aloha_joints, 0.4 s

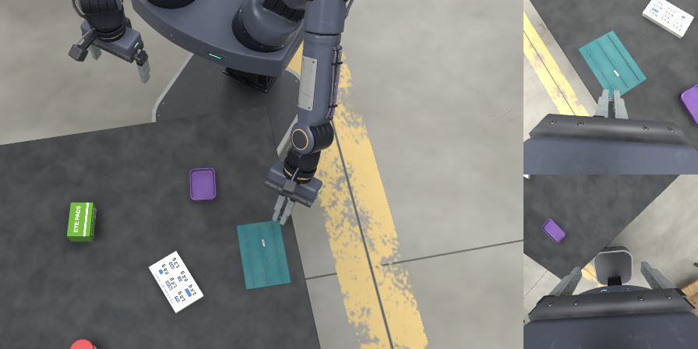R joints -42 32 -10 76 -12 84 36, 445 -3 250, 0 0 -100, 0 -100 0, 110. L joints 12 26 -23 104 36 17 114, 513 422 48, 53 0 -85, 0 -100 0, 7. Torso joints 466. Camera 995 586 1383, -38 -17 -91, -47 88 3
[0.209, 0.455, -0.399, 1.812, 0.627, 0.300, 1.982, 0.07, -0.737, 0.559, -0.166, 1.326, -0.204, 1.463, 0.630, 1.00, 0.466]

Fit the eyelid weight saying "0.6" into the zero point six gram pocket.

[0.007, 0.593, -0.473, 1.606, 0.549, 0.426, 2.127, 0.07, -0.737, 0.559, -0.166, 1.327, -0.204, 1.462, 0.630, 1.00, 0.466]
